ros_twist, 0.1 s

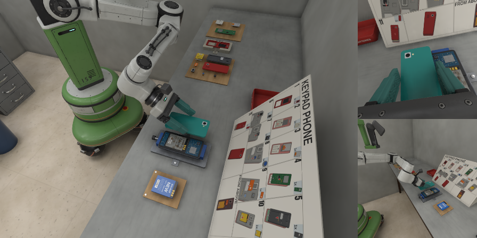R 844 149 76, 68 46 -57, 56 -83 0, 71. Base. Camera 1178 -112 618, -52 35 -78, 59 81 -2

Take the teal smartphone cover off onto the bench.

twist: {linear: {x: -0.102, y: 0.140, z: -0.071}, angular: {x: 0.00, y: 0.00, z: 0.00}}
gripper: {position: 0.061}
cmd_vel: {linear: {x: 0.000, y: 0.000}, angular: {z: 0.00}}
